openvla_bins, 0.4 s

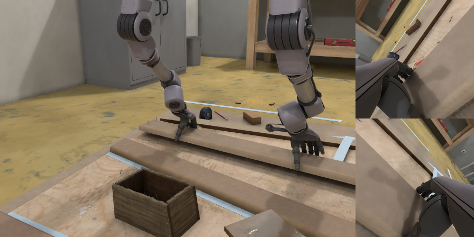R 435 146 1203, 18 96 22, 59 -28 76, 96, tips 15 -14 122, 26 106 124, 5 105 126, -16 105 122, -39 97 106. L 31 63 1483, -15 86 48, -59 31 -74, 96, tips 15 12 123, 26 -108 123, 5 -106 126, -16 -105 121, -38 -96 106. Base. Camera 573, -2 -95 -31

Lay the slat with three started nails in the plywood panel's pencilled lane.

129 144 133 128 128 128 239 128 128 128 128 128 129 128 128 128 128 128 128 128 128 128 130 144 134 128 128 128 238 128 128 128 128 128 128 128 128 128 128 129 129 128 128 128 128 128 128
